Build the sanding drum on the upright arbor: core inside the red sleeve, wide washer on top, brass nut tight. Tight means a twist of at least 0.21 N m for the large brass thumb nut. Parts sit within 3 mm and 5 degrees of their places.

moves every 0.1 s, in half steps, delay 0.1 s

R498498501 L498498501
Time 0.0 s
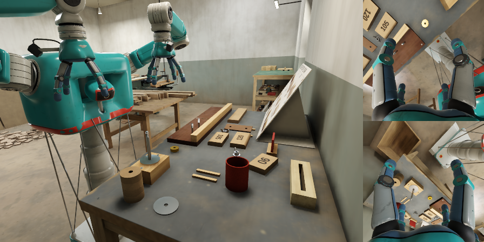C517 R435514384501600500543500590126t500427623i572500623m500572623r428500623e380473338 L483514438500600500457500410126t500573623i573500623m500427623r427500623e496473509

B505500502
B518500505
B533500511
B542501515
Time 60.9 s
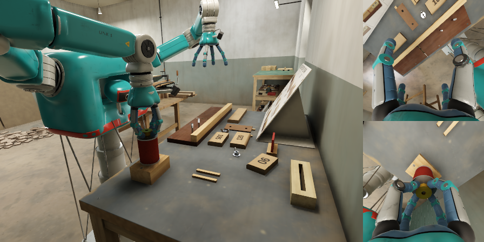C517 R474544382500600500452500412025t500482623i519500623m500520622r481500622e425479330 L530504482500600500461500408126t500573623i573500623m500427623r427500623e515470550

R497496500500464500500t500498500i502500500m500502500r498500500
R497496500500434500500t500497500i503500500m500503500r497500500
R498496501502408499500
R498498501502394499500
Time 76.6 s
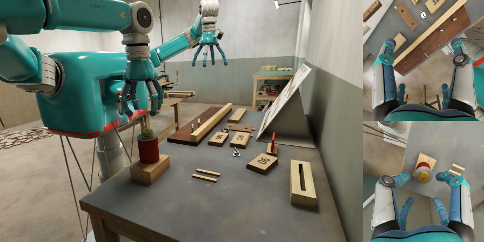C517 R474524382500600500564500424076t500454623i544500624m500544623r456500624e422474331 L530504482500600500461500408126t500573623i573500623m500427623r427500623e515471550

R500478500
R498492501
hold
hold
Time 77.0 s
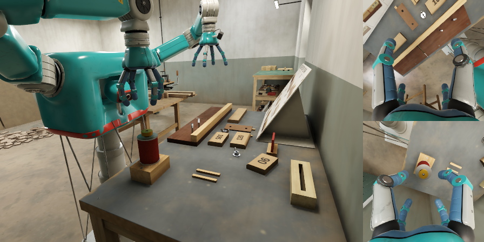C517 R474520382500600500564500424079t500453623i546500623m500546623r454500623e422473331 L530504482500600500461500408126t500573623i573500623m500427623r427500623e515471550

hold
hold
hold
hold
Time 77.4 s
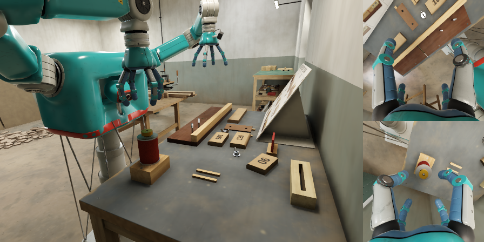C517 R474520382500600500564500423079t500453623i546500623m500546623r454500623e422473331 L530504482500600500461500408126t500573623i573500623m500427623r427500623e515471550

hold
hold
hold
hold
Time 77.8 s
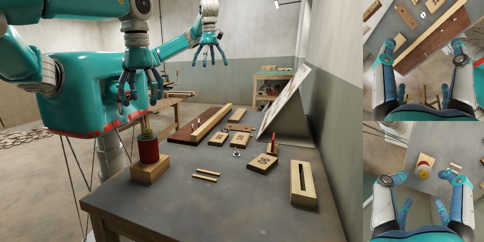C517 R474520382500600500564500423079t500453623i546500623m500546623r454500623e422473331 L530504482500600500461500408126t500573623i573500623m500427623r427500623e515471550

done
